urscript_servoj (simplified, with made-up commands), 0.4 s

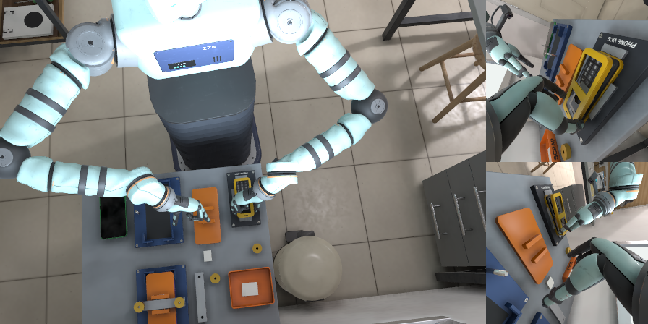R joints 83 64 -91 122 51 -36 16, 473 -93 90, 50 -4 -87, 8 100 0, 55, tips 12 -7 104, 13 84 105, 5 37 62. L joints 55 50 -62 112 75 -51 -18, 465 59 35, 40 -3 -91, 6 100 -1, 28, tips 13 -12 104, 13 -68 105, 5 -38 52. Torso joints 231. Camera 621 18 1179, -25 5 -97, 18 98 0
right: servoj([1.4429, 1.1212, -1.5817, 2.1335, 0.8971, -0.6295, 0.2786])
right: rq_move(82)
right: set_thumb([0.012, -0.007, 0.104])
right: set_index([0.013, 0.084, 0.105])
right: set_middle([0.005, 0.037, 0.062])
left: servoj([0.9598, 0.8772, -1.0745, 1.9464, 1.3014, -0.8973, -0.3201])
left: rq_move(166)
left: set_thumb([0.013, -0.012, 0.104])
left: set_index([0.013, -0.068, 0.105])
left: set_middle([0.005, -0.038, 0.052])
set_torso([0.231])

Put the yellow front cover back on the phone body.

right: set_thumb([0.013, -0.006, 0.105])
right: set_index([0.013, 0.086, 0.105])
left: servoj([0.9517, 0.8688, -1.0783, 1.9361, 1.2894, -0.8896, -0.3275])
left: rq_move(212)
left: set_thumb([0.014, -0.034, 0.099])
left: set_index([0.015, -0.045, 0.101])
